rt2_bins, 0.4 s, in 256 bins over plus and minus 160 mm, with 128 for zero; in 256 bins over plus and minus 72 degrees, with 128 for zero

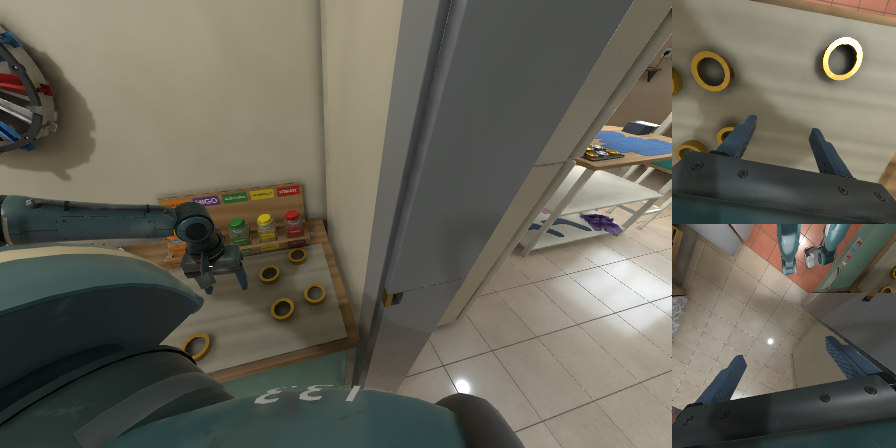R 349 -229 1290, 0 0 -100, 0 100 0, 110. L 263 436 911, 0 1 -100, -61 79 1, 73. Base. Head 29 40. Camera 104 41 1392, 67 36 -64, 48 -88 0

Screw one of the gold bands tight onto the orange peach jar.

0 128 128 128 128 128 128 0 52 122 109 128 128 125 85 128 128 128 128 128
